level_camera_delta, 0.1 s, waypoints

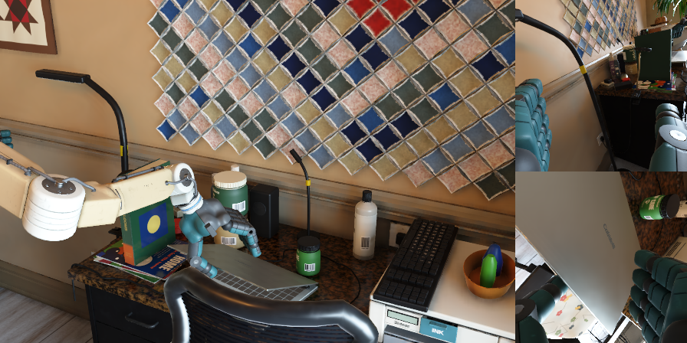R -82 760 1295, 45 87 19, 81 -49 33, 93, tips 0 -62 180, 43 57 183, 14 57 183, -14 57 183, -43 57 183. L -933 720 1927, 100 7 4, 3 21 -98, 156, tips 0 97 180, 43 -93 183, 14 -93 183, -14 -93 183, -43 -93 183. Camera 1716, 0 38 93, 100 1 0

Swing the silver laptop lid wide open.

R520440530501500497485t500505500i500500500m500500500r500500500l500500500 L500501501
